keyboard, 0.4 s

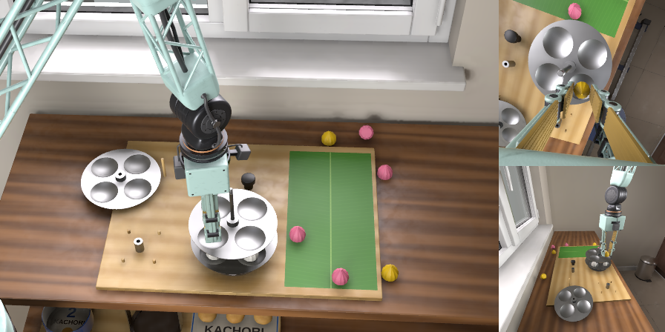R -110 1357 1048, 0 100 -1, 12 -1 -99, 37. Base. Camera 1509, -2 75 67, 100 2 0

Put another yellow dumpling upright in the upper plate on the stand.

> f16 w1
